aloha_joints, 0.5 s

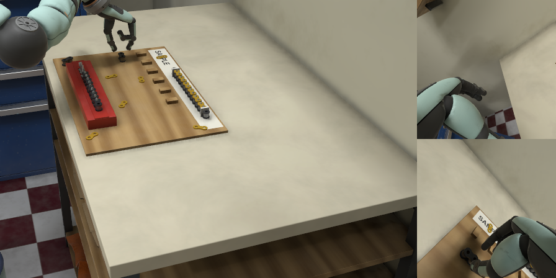R joints 37 59 -29 110 64 -103 98, 527 -325 873, -1 0 -100, 91 -41 -1, 11, tips 13 23 105, 12 56 105, 5 36 62. L joints 131 36 -82 95 121 -102 119, 466 -55 1175, 0 0 -100, -100 0 0, 81, tips 13 10 103, 18 -89 104, 3 -90 105. Torso joints 228. Camera -212 -1378 1426, 59 60 -54, 73 -69 4
[2.294, 0.634, -1.439, 1.656, 2.104, -1.783, 2.083, 1.00, 0.013, 0.010, 0.103, 0.018, -0.089, 0.104, 0.003, -0.090, 0.105, 0.640, 1.028, -0.502, 1.923, 1.121, -1.792, 1.709, 0.14, 0.013, 0.023, 0.105, 0.012, 0.056, 0.105, 0.005, 0.036, 0.062, 0.228]

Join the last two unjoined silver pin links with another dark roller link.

[2.293, 0.635, -1.438, 1.656, 2.103, -1.782, 2.082, 1.00, 0.013, 0.010, 0.103, 0.018, -0.089, 0.104, 0.003, -0.090, 0.105, 0.638, 1.007, -0.512, 1.899, 1.079, -1.762, 1.695, 0.14, 0.013, 0.023, 0.105, 0.012, 0.056, 0.105, 0.005, 0.037, 0.062, 0.228]
